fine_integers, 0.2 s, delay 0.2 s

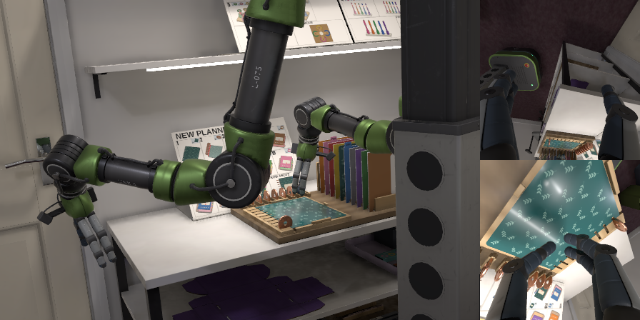R 521 -210 875, 1 32 -95, -61 75 25, 12, tips 0 -15 145, 12 15 147, -12 14 146. L 493 440 893, -2 -21 -98, 100 -7 0, 126, tips 0 75 145, 12 -74 147, -12 -74 147. Base. Camera -581 830 1295, 78 -59 -21, -61 -79 -8
52120,-21039,87488,-9576,28306,4598,1223,0,-1505,14524,1152,1463,14670,-1151,1394,14607,49303,44030,89328,21890,20419,-2305,12610,0,7540,14509,1151,-7407,14654,-1152,-7407,14654,0,0,0

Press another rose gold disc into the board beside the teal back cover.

56676,-25288,87626,-4698,28997,3221,1234,0,-1473,14527,1151,1441,14601,-1151,1406,14603,49302,44051,89310,21887,20417,-2327,12610,0,7594,14503,1152,-7410,14652,-1151,-7410,14652,-6,-1,-2
